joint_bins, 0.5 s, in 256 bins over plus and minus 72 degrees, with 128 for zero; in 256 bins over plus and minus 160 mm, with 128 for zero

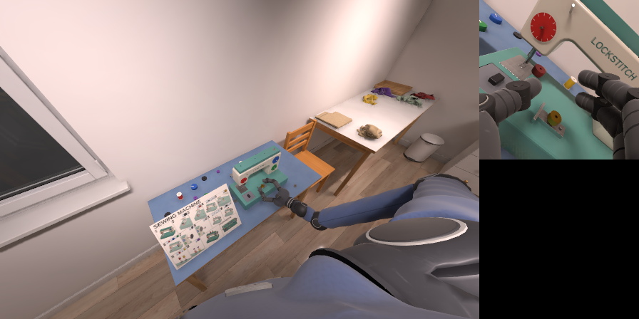R joints 26 67 -93 103 50 1 112, 639 -382 901, 90 41 -17, 43 -70 57, 43, tips 0 -33 177, 15 32 178, -15 32 178. Torso joints 927. Base. Head -20 45. Camera 130 -38 1745, 66 -24 -71, -34 -94 0

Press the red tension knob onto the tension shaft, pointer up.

132 117 134 113 117 130 163 71 128 128 128 128 128 128 128 128 128 128 128 128 128 128 128
